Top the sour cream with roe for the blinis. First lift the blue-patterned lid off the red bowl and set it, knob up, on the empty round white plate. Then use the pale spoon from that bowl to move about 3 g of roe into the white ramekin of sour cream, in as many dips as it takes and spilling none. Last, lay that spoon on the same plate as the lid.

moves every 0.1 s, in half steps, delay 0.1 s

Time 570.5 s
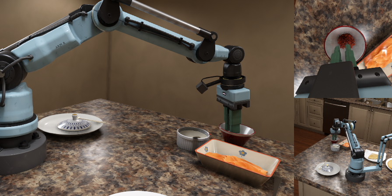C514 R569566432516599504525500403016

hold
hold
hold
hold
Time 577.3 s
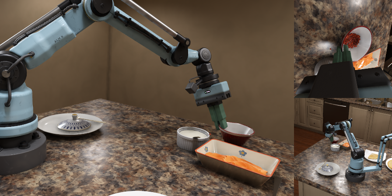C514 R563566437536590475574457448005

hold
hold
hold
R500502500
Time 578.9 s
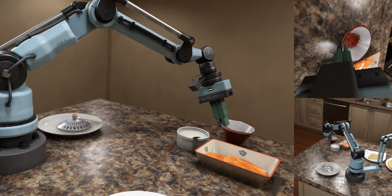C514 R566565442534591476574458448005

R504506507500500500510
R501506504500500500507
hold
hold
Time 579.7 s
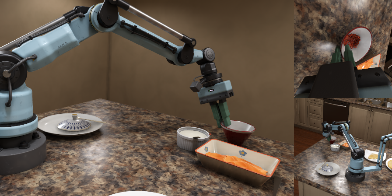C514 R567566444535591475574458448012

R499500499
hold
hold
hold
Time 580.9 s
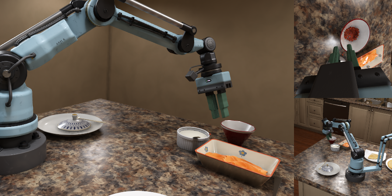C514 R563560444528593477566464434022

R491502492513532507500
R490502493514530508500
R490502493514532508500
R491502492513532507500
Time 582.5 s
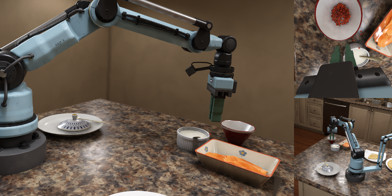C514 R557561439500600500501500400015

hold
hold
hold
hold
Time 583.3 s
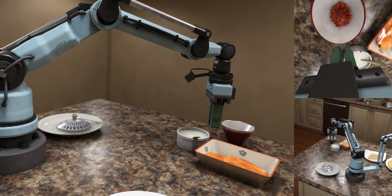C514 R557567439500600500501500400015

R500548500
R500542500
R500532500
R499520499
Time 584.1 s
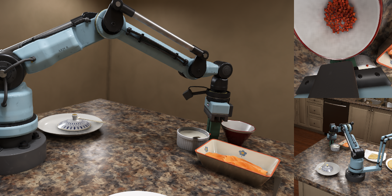C514 R557579439500600500501500400015

hold
hold
hold
hold
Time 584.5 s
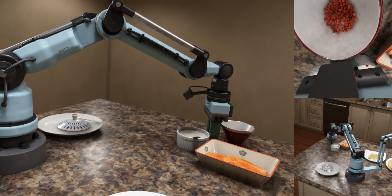C514 R557579439500600500501500400008

hold
hold
hold
hold
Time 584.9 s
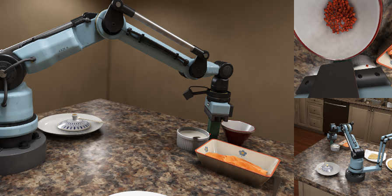C514 R557579439500600500501500400002

R500482500
R500462500
R500442500
R500428500499500499500
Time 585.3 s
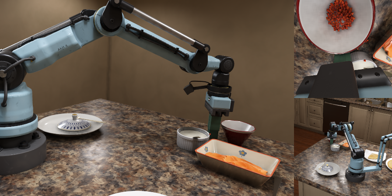C514 R557573439500600500501500400002

R507428499499498496500
R518438498500494492500
R537462494503488483500
R551486494503484475500
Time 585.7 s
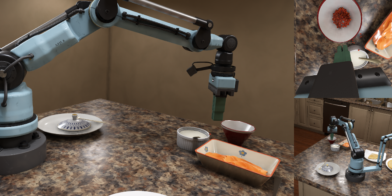C514 R560559439504600500505500400002

R555502492503482472500
R548512494503484475500
R531532497501490484500
R516546498500496494513
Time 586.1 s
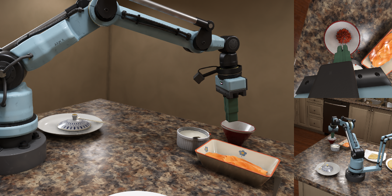C514 R570560437523597504516500401002

R504532499
hold
hold
hold
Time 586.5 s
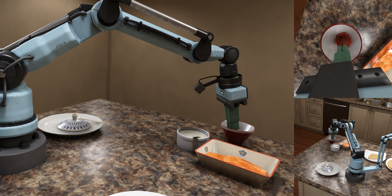C514 R572566437524597504517500402007

hold
hold
hold
hold
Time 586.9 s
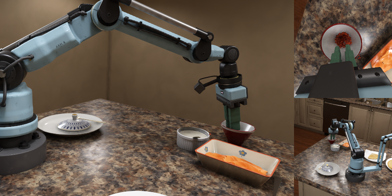C514 R571566437524597504517500402015

hold
hold
R497476497500498500500
R494454494499494501500
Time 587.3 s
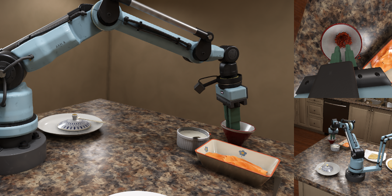C514 R571565437523597504517500402015

R493464490499482504500
R489486486496468507503
R486498483494464509500
R486500480494464509500
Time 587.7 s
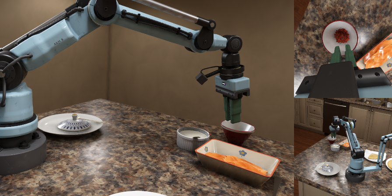C514 R569559435519598505534498406015

R486500480494464509500
R484500482493464510500
R483500480493464510500
R484502479494464509500
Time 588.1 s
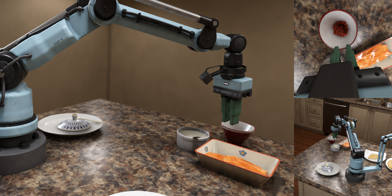C514 R566559431511599505558498419018

R484502479493464507500
R484502482493464507503
R484502482494464509500
R487508482494466509500
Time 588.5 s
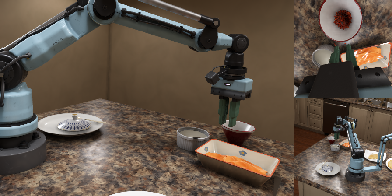C514 R562559426504600502578498438018

R491528486496478507500
R494544492497490503500
R496532496499496501500
R499512499
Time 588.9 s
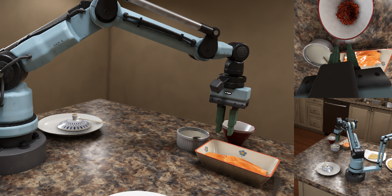C514 R561566424500600500586500449021

hold
hold
hold
hold
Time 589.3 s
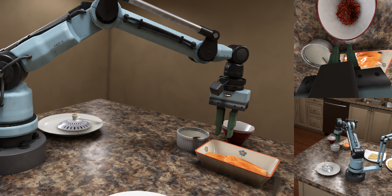C514 R561566423500600500586500450021

hold
R501522501
R500544500
R499550501
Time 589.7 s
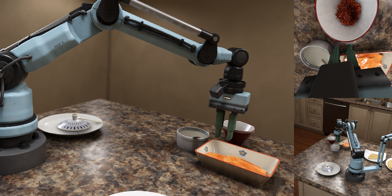C514 R561570424500600500586500450021

R499544501
R500532500
R500520500
R500510500
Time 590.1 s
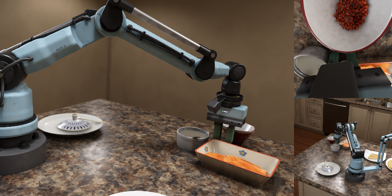C514 R561578424500600500586500450021

hold
hold
R500500500500500500485
hold
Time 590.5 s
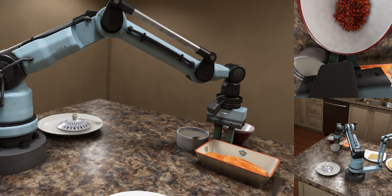C514 R560579424500600500586500450021

hold
hold
hold
hold
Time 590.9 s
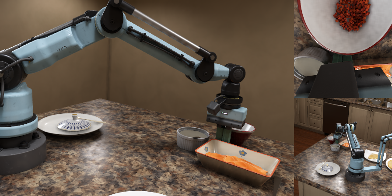C514 R560579424500600500586500450002

hold
hold
hold
R500482500
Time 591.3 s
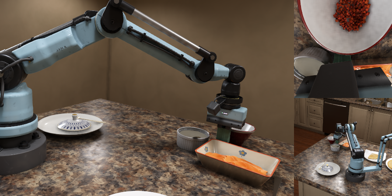C514 R560579424500600500586500450002

R500462500
R500440500
R501426501
R504428504501506499500
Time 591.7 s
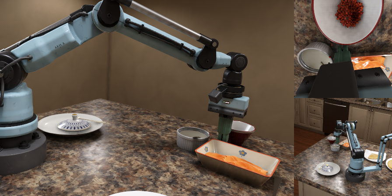C514 R561569424500600500586500450002

R509442511504512496500
R514466520507520493500
R520486525510528490500
R523498528511532489500
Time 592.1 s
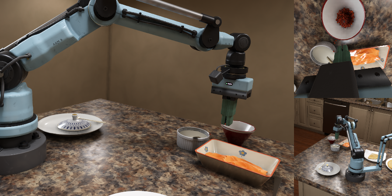C514 R563558427504600503580499440002

R524500529511532489500
R524500529511532489500
R524500529511532489500
R523504528510530490500
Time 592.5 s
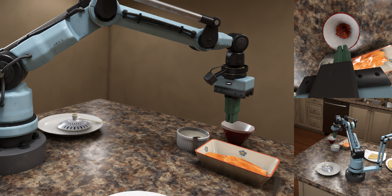C514 R568558433514599510563499422002

R520512522508528491500
R513530513506518494500
R507544507503506497513
R501534504
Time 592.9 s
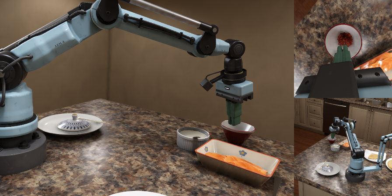C514 R572563437521597512549500413002

hold
hold
hold
hold
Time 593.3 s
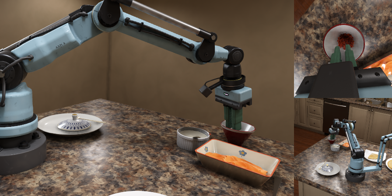C514 R572566438521597512549500413015

hold
hold
hold
hold
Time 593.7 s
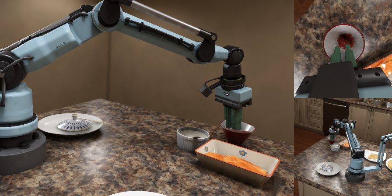C514 R572566438521597512549500413015

hold
R497474497500502500500
R491454494499506501500
R480464489499518507500
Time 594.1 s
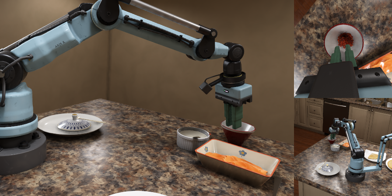C514 R571562437521597512548500413015

R472486483497528511500
R466498481497532514500
R463500481497534514500
R463500478496534513500
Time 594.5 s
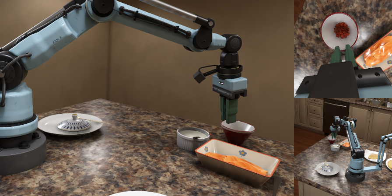C514 R565559434514599507529502404015

R463502478496534513500
R462502479497534514500
R463502481497532514500
R469514483499528513500
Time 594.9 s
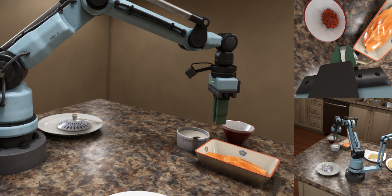C514 R557559429506600502504501400015

R479524487499520510500
R487518493499512504500
R496506499499504501500
hold
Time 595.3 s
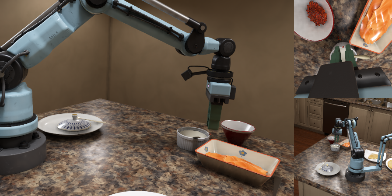C514 R553563427500600500490500400015

R500500500
hold
hold
hold
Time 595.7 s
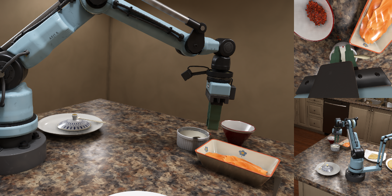C514 R553563427500600500491500400015

R500502500
R500514500
R501526501
R501526501
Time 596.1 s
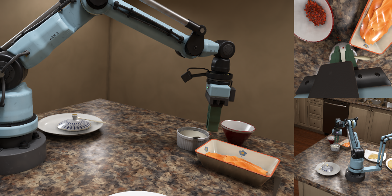C514 R553565427500600500491500400015

R500518500
R500508500
hold
hold
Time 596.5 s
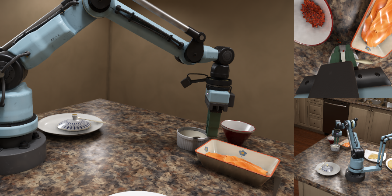C514 R553568427500600500491500400015

R500500500500500500491
hold
hold
hold
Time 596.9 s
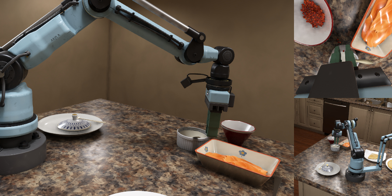C514 R553568427500600500491500400009

hold
hold
hold
hold
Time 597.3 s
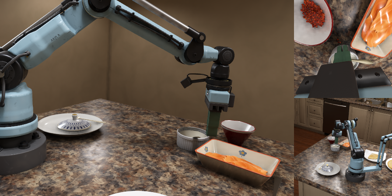C514 R553568427500600500491500400003

hold
R500484500
R501468501
R513458507500498494500
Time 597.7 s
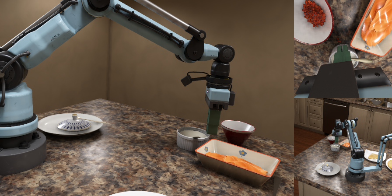C514 R553566427500600500491500400003

R530456515500494489500
R551470528500488483500
R567490538498486476500
R570504538500486472500
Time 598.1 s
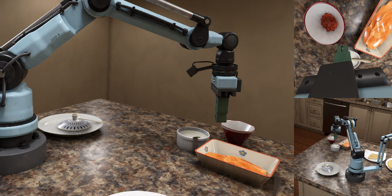C514 R561558431510600500497500400003

R563514533500486475500
R540532522501490484500
R516544510500496494512
R504532501
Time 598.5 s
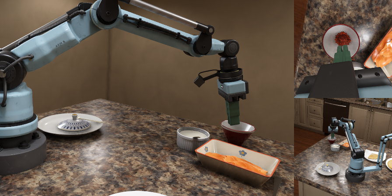C514 R572563437524597501505500400003

hold
hold
hold
hold
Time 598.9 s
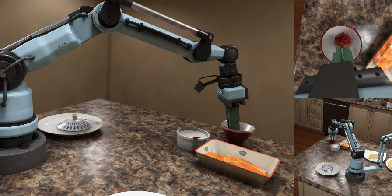C514 R572566437524597501505500400014

hold
hold
hold
R496476499
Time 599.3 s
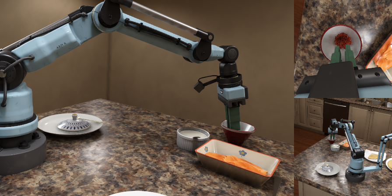C514 R572566437524597501505500400015

R490456496501502501500
R472464486500504511500
R452486475499506524503
R440498469499506530500
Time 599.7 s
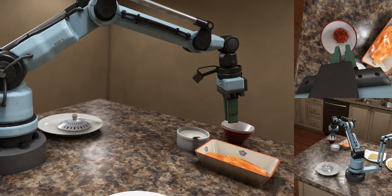C514 R568559435518598501503500400015

R439506471500506528500
R456524479500506520500
R477536489500504511500
R490526496
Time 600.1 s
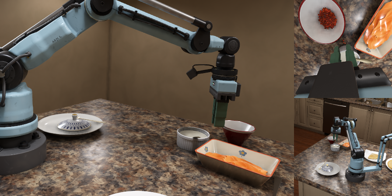C514 R557562430501600500499500400018

hold
R500502500
hold
hold
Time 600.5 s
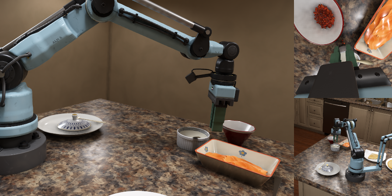C514 R556565430500600500498500400018

hold
hold
hold
hold
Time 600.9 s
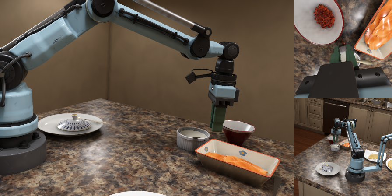C514 R556565430500600500498500400018

R500524500
R500550500
R500556500
R500550500
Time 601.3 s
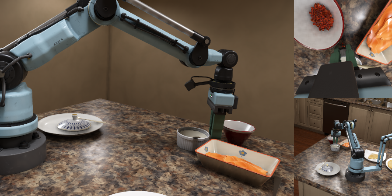C514 R556572430500600500498500400018

R500536500
R500522500
R500512500
hold
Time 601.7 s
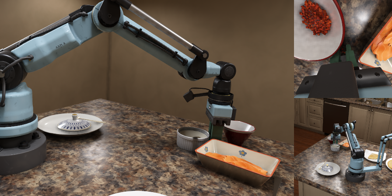C514 R556578430500600500498500400018

hold
R500500500500500500489
hold
hold
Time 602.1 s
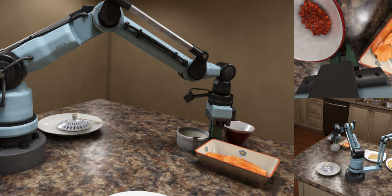C514 R556579430500600500498500400018

hold
hold
hold
hold
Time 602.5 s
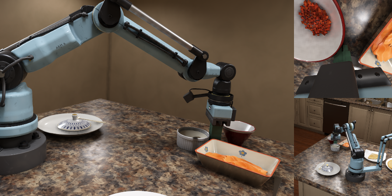C514 R556579430500600500498500400003

hold
hold
R500484500
R500466500
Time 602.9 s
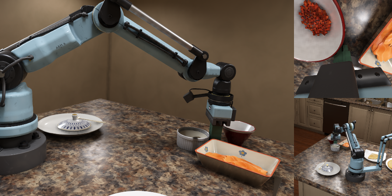C514 R556578430500600500498500400003

R500446500
R500430500
R506426503500498497500
R516436507500498494500
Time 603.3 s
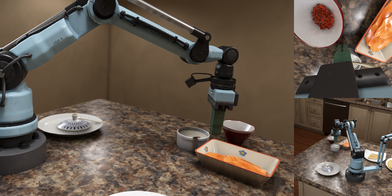C514 R556566430500600500499500400003

R537460519500496483500
R558484529500494475500
R563504531501492470500
R557514528501494473500
